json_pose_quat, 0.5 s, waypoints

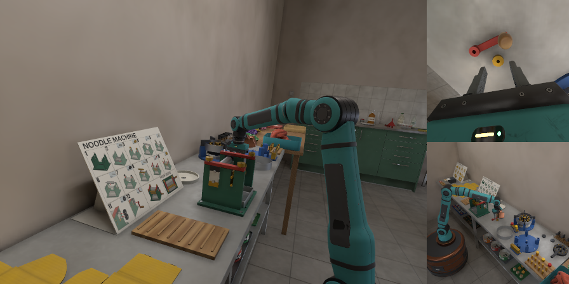R 578 -501 60, 0 0 -100, 97 -26 0, 50. Base. Camera 333 782 455, 28 -94 -21, -95 -31 8
{"arm": {"position": [0.578, -0.501, 0.060], "rotation": [0.001, -0.794, -0.608, 0.002], "gripper": 0.050}, "base": [0.000, 0.000, 0.000]}

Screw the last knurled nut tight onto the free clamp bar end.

{"arm": {"position": [0.578, -0.501, 0.015], "rotation": [0.000, -0.794, -0.608, 0.001]}}
